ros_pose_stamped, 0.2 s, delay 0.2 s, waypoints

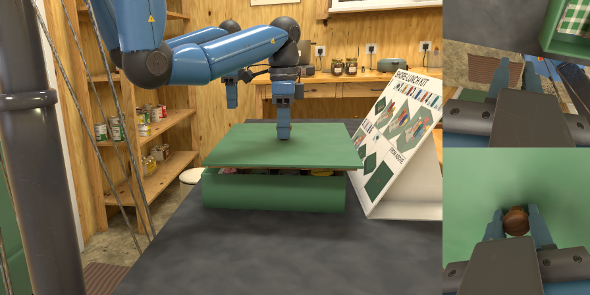R 399 -235 149, 0 0 -100, -70 -72 0, 35. L 487 113 167, 0 0 -100, -70 -72 0, 22. Base. Camera -183 -886 357, 51 82 -27, 84 -54 -5
right_pose: {position: {x: 0.3986, y: -0.2345, z: 0.1485}, orientation: {x: 0.927, y: -0.375, z: 0.000, w: 0.002}}
right_gripper: {position: 0.0352}
left_pose: {position: {x: 0.4872, y: 0.1127, z: 0.1672}, orientation: {x: -0.926, y: 0.377, z: 0.000, w: 0.001}}
left_gripper: {position: 0.0221}
base: {forward: 0.0000, left: 0.0000, turn_left: 0.000}

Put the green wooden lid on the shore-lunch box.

right_pose: {position: {x: 0.4254, y: -0.1782, z: 0.1371}, orientation: {x: 0.927, y: -0.374, z: 0.000, w: -0.001}}
right_gripper: {position: 0.0256}
left_pose: {position: {x: 0.4869, y: 0.1123, z: 0.1674}, orientation: {x: -0.928, y: 0.372, z: 0.000, w: 0.002}}
base: {forward: -0.0001, left: -0.0004, turn_left: 0.001}
